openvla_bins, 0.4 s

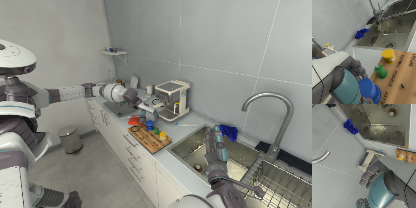R 239 111 578, 6 -95 31, 7 31 95, 36, tips 21 30 153, 34 86 155, 9 86 155. L -47 137 1069, 6 90 44, -100 9 -4, 50, tips 22 -22 153, 34 -92 155, 9 -93 154. Base. Camera 696, -5 -89 -45

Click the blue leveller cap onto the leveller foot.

128 128 128 128 128 128 77 128 128 128 128 128 128 128 128 128 129 140 134 131 128 131 77 128 128 128 128 128 128 128 128 128 128 128 128
